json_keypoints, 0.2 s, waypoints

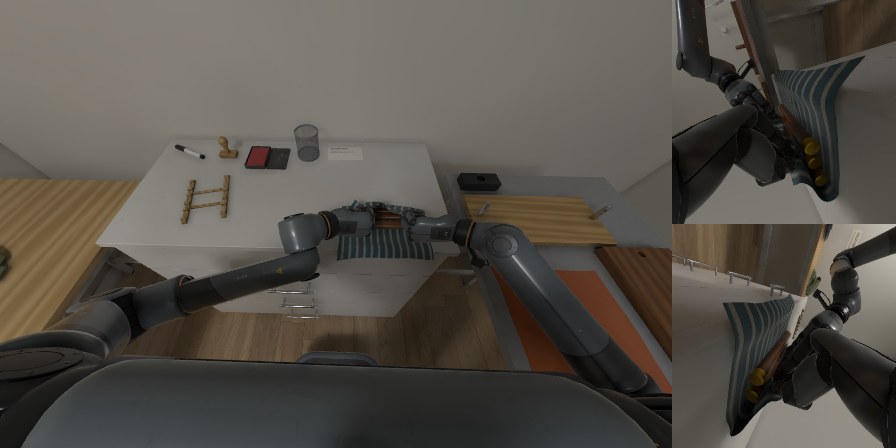R 495 -182 904, 87 25 -43, -29 96 -2, 0, tips 17 32 122, 23 45 123, 6 42 121, -14 42 56. L 502 -57 907, 87 -25 -43, 28 96 2, 0, tips 17 -32 122, 23 -47 124, 6 -42 121, -14 -42 56. Base. Head 2 55. Camera 122 2 1395, 57 2 -82, 3 -100 0
{"right": {"points": [390.5, -212.7, 955.2, 497.6, -191.9, 904.3, 491.8, -172.8, 903.8], "thumb": [16.6, 32.4, 122.2], "index": [23.3, 44.7, 122.9], "middle": [5.6, 41.9, 121.3], "ring": [-13.5, 42.4, 56.3]}, "left": {"points": [398.0, -27.7, 958.3, 505.1, -47.9, 907.2, 499.5, -67.1, 906.8], "thumb": [16.7, -31.6, 122.3], "index": [23.4, -46.7, 123.7], "middle": [5.6, -42.3, 121.5], "ring": [-13.5, -42.4, 56.4]}, "base": [0.0, 0.0, 0.000], "head": [0.032, 0.959]}

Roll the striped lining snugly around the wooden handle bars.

{"right": {"thumb": [19.7, 56.2, 113.3], "index": [22.4, 32.9, 117.4], "middle": [5.6, 34.5, 116.5], "ring": [-13.4, 42.3, 56.6]}, "left": {"thumb": [20.0, -55.4, 113.1], "index": [22.5, -32.8, 117.7], "middle": [5.6, -34.7, 116.6], "ring": [-13.3, -42.1, 56.6]}}
